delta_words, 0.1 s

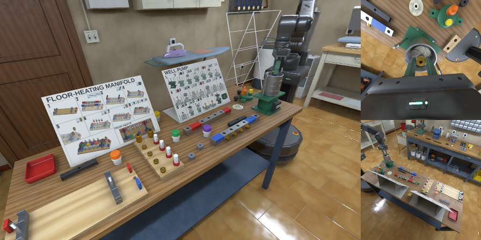R 502 285 931, 0 100 0, 27 0 96, 26. Base. Camera 1297, -2 52 85, 100 4 0

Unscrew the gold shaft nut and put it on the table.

R right 0 ccw 27 close 26
